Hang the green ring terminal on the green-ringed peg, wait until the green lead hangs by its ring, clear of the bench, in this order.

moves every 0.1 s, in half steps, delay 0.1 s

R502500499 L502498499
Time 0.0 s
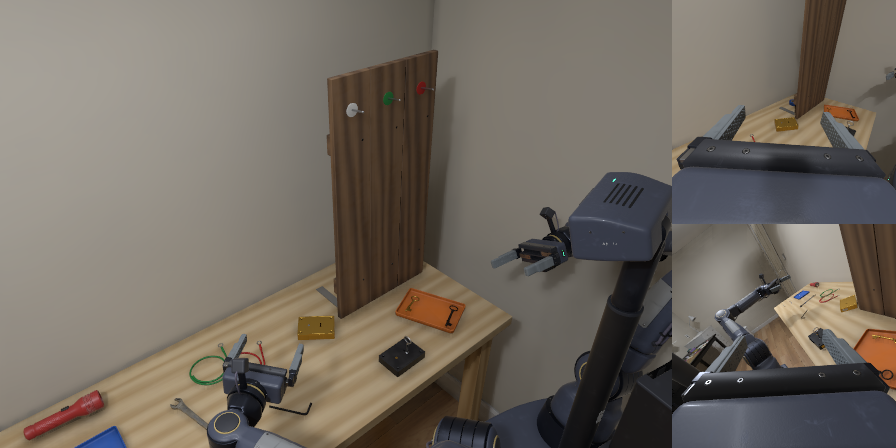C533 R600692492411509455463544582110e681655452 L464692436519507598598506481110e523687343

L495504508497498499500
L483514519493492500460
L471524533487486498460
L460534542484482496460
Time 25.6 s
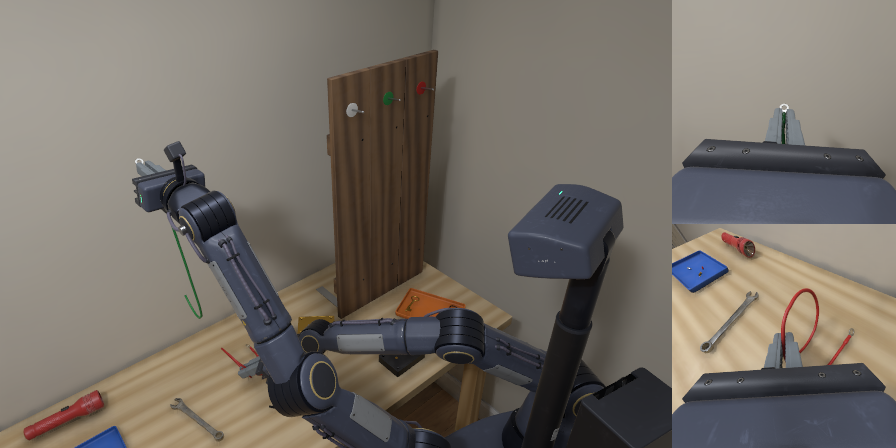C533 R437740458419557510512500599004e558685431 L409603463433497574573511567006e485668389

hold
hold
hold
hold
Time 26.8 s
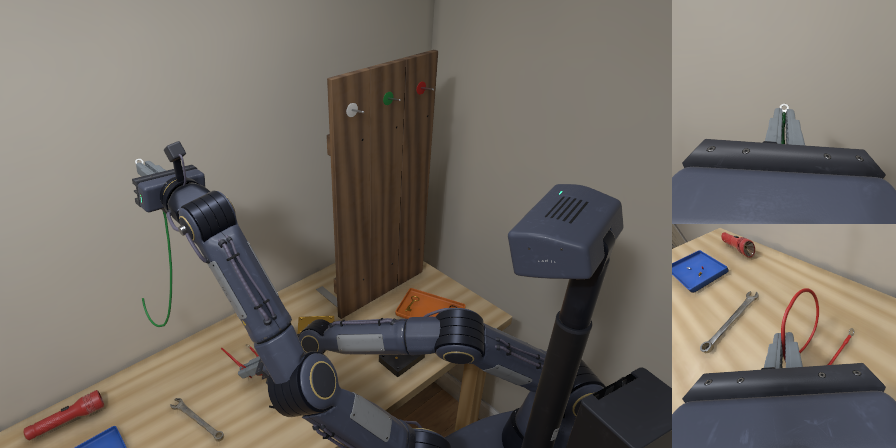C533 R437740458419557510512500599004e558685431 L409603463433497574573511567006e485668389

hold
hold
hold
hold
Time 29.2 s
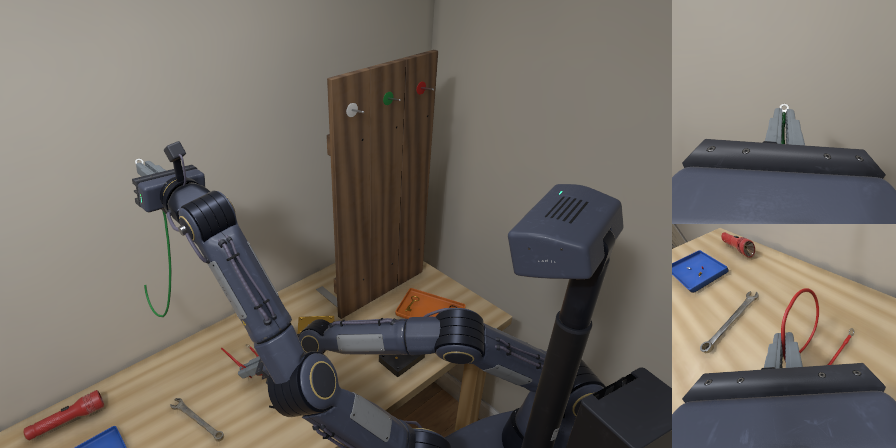C533 R437740458419557510512500599004e558685431 L409603463433497574573511567006e485668389

hold
hold
hold
hold
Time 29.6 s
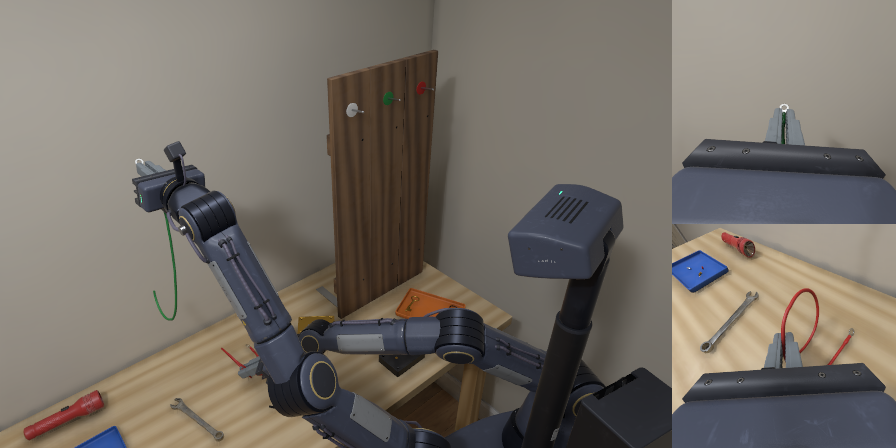C533 R437740458419557510512500599004e558685431 L409603463433497574573511567006e485668389

hold
hold
hold
hold
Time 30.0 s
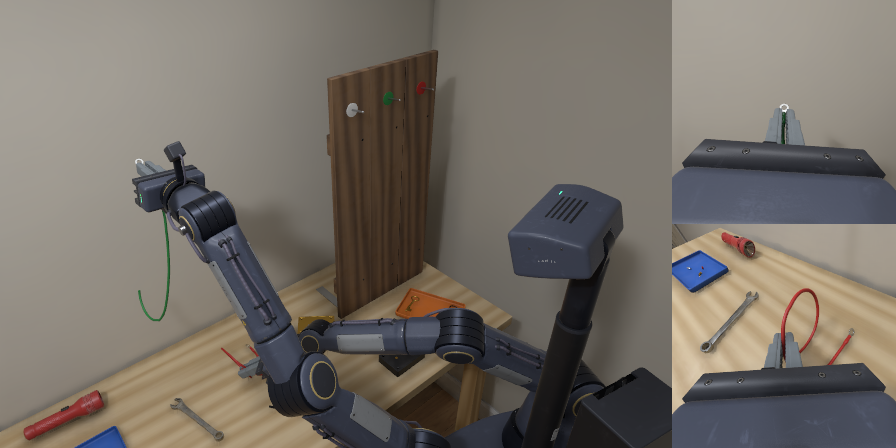C533 R437740458419557510512500599004e558685431 L409603463433497574573511567006e485668389

hold
hold
hold
hold
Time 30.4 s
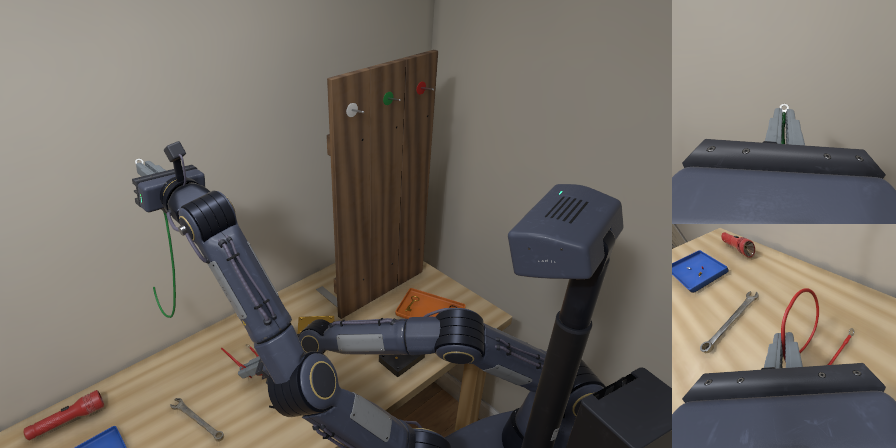C533 R437740458419557510512500599004e558685431 L409603463433497574573511567006e485668389

hold
R497502502499500494500
R493506504497498488500
R491512505498496485500
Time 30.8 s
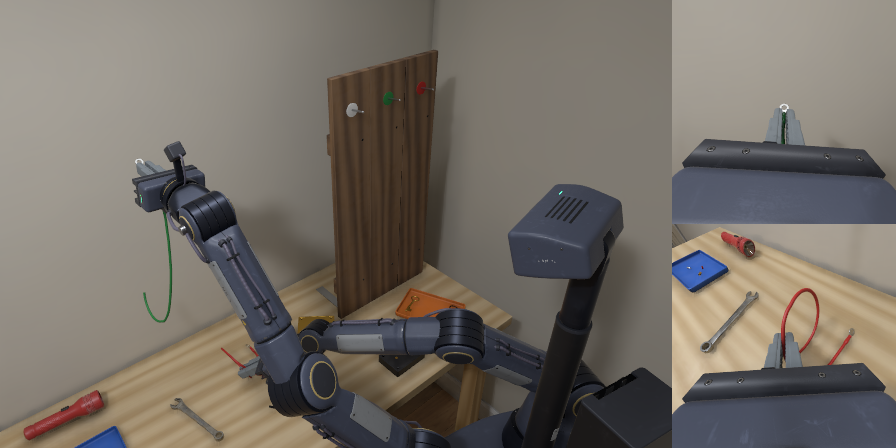C533 R437740458420559510512500599004e557686431 L410603463433497574573511567006e485668389

R490512506500496484500
R489512504499496482500
R490512506499496482500
R490512506497496483500
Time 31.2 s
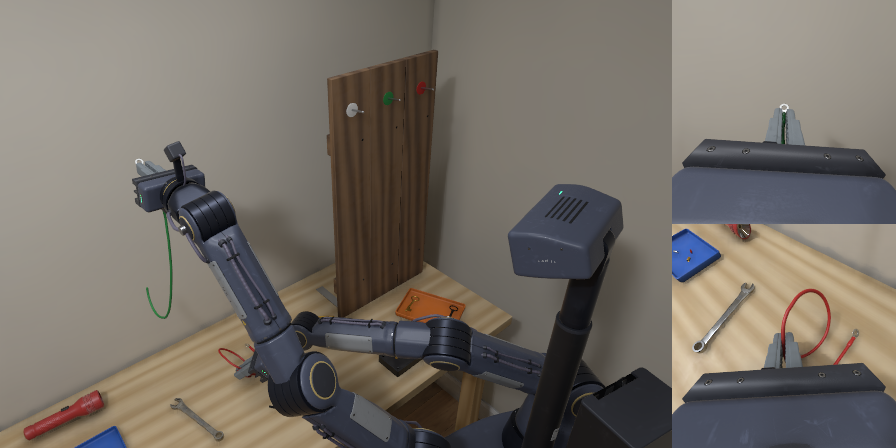C533 R434743460427568507509500600004e552694434 L409604463433497574573511567006e485668389

R492512507498496485500
R493512511498498489500
R496518505499498491518
R501518497499498494500
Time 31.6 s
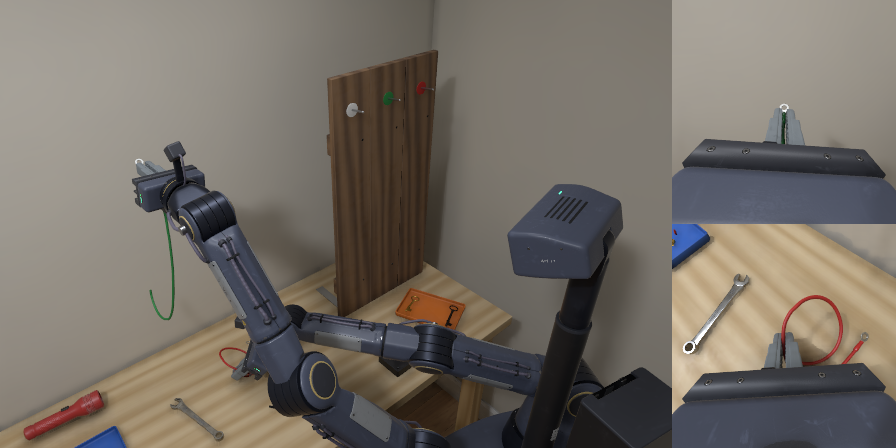C533 R432746461435576505507500600004e547707442 L409604463433497574573511567006e485668389

hold
R503498498500498500500
hold
hold
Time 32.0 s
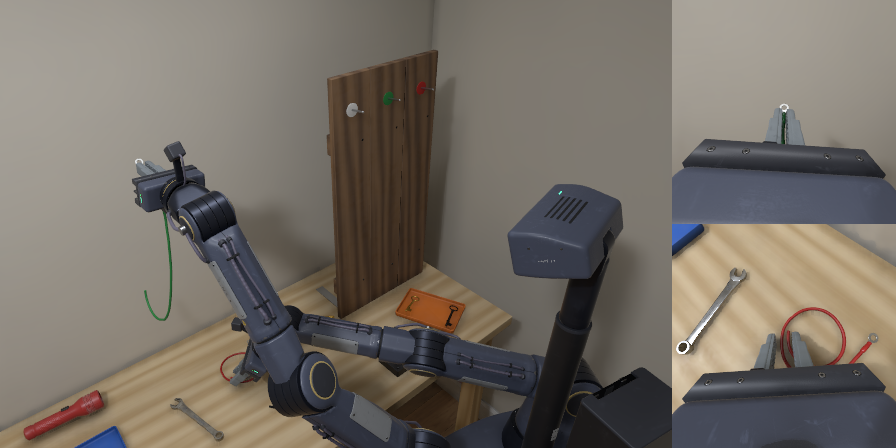C533 R432748461438578503506500600022e545713446 L410603463433497574573511567006e485668389

R503496498
hold
hold
hold
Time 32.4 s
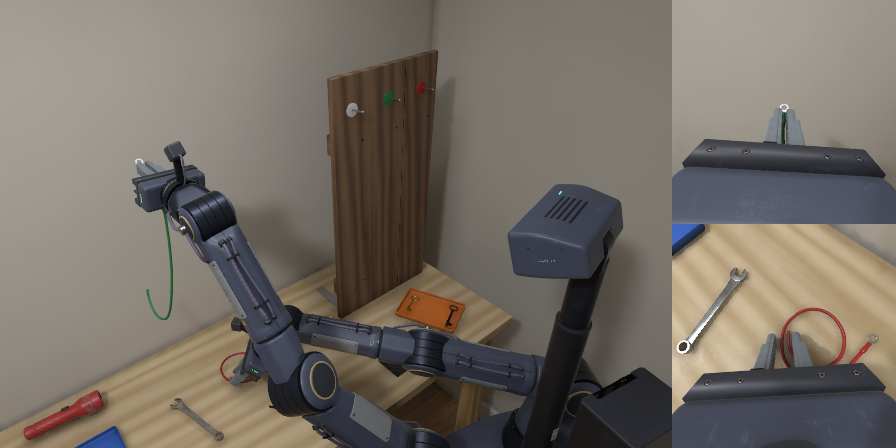C533 R432748461438578503506500600022e545714447 L409603463433497574573511567006e485668389

R513482499
R522466498499500503500
R532448495501500506500
R536446497502502508500 L506498499
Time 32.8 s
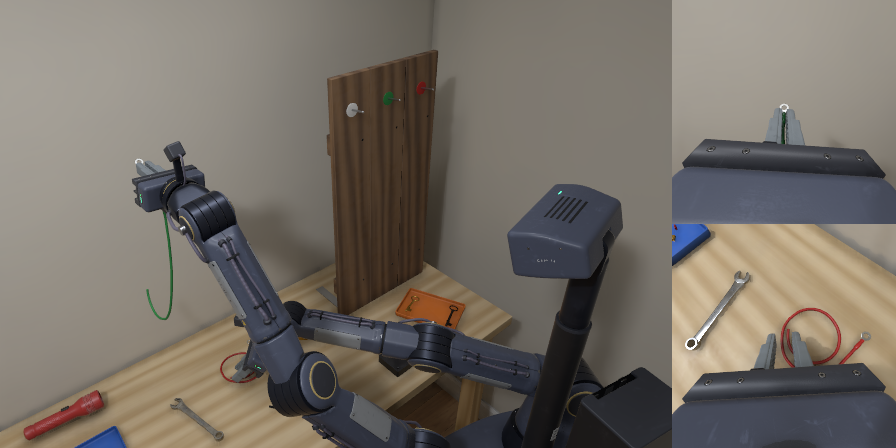C533 R434744461437577503505501600022e547706443 L409603463433497574573511567006e485668389

R535436496501504513500
R531440498502504515500
R524450497503504512500
R518464499501502509500
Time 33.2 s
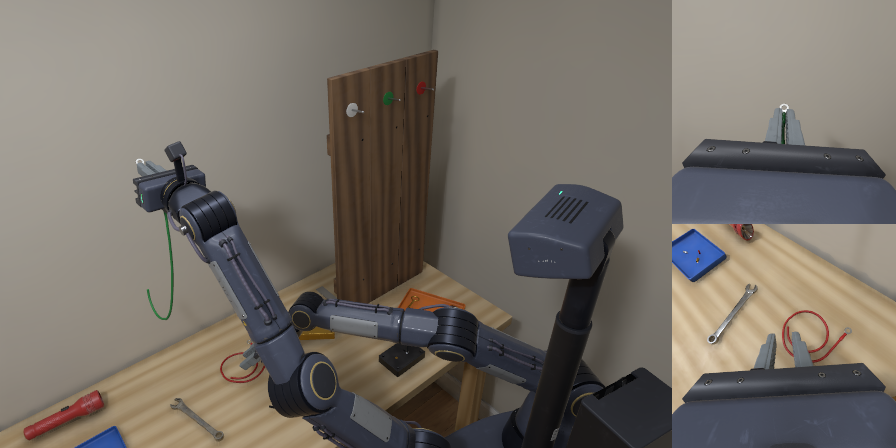C533 R440732461430571506508500600022e556688435 L410604463433497574573511567006e485668388

R509480499500502504500
hold
hold
L503498498
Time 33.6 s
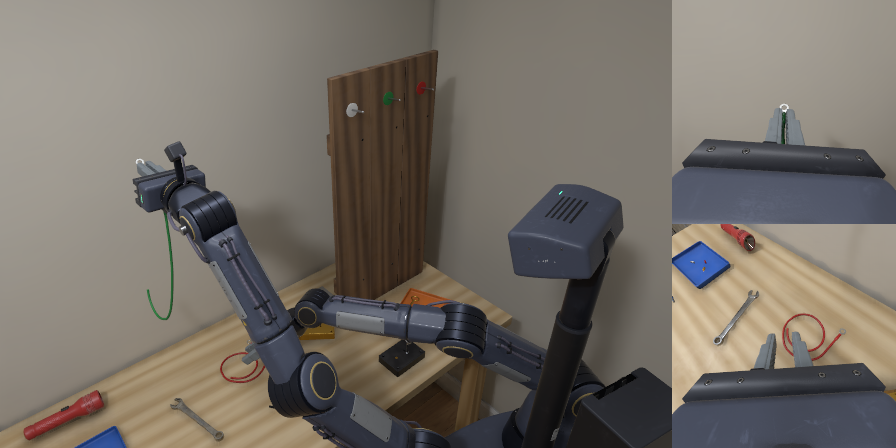C533 R442728460428569507509500600022e559684433 L410604463433497574573511567006e485668388

R504498500
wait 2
R502498499
R504496500
R521488499499498503500
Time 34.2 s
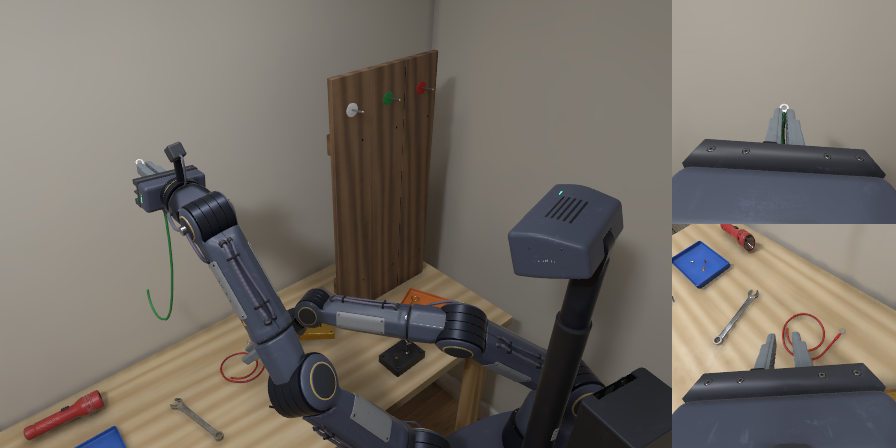C533 R442728460428569507509500600022e559684433 L410604463433497574573511567006e485668388

R540476497496498505500
R563464493494498506500
R581458492494496506500
R595454492492494507500
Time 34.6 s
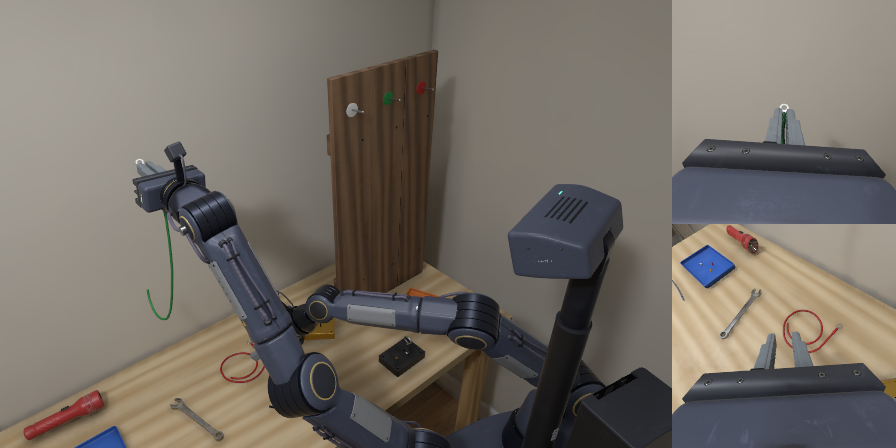C533 R449724460426567504508502600022e567675432 L410604463433497574573511567006e485668388

R598454498492494507500 L505498497
R591462500492496507500 L515502494501500502500
R584466501494496506500 L530506487503502505500e531486438
R573474501494496506500 L536512486503502505500e555474428
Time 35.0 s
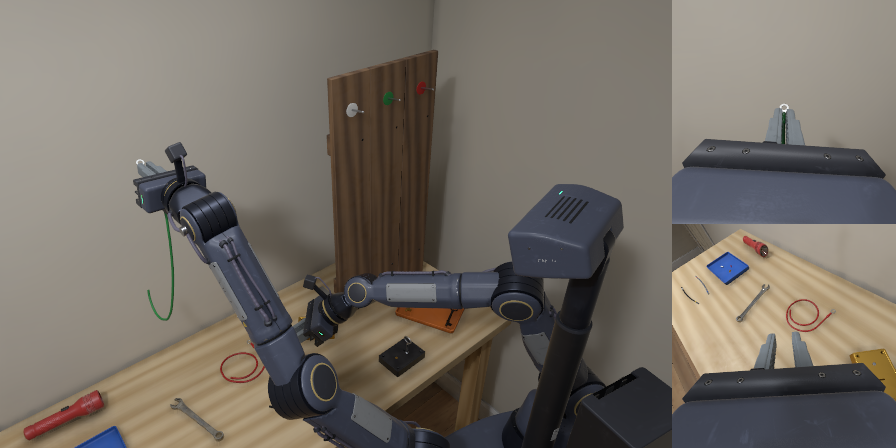C533 R468715459422563498504508600022e586660436 L410604462433496574573511567006e485668386

R555480502 L533516490502502503500e553476443
R542486505497498502500 L530516492504502502500e545484455
R535490505497498502500 L527514491504500502500e540488462
R535490505497498502500 L530512492502500503500e538490466
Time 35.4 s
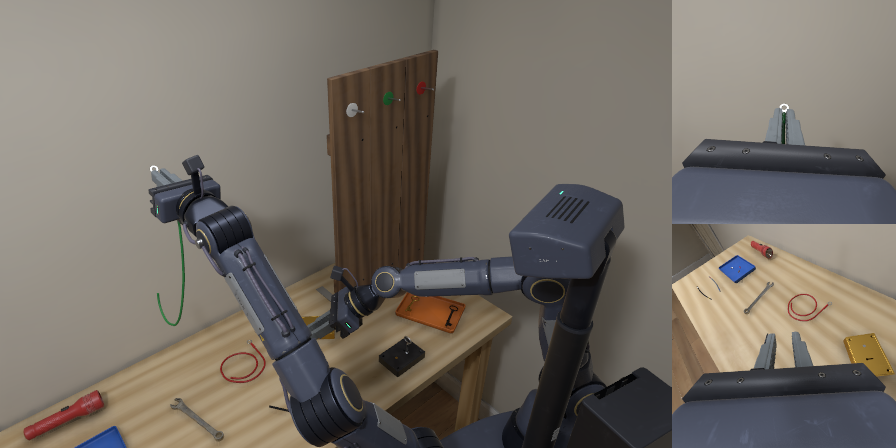C533 R480711460420560495501511599022e599654440 L417607460434492575574512566006e496663373

R535488505497498502500 L532512491503500505500e539490468
R537488504498498504500 L531514489503500505500e540492469
R538490505 L533514492503502505500e540492474
R536492506498498504500 L536510495505502504500e541492478
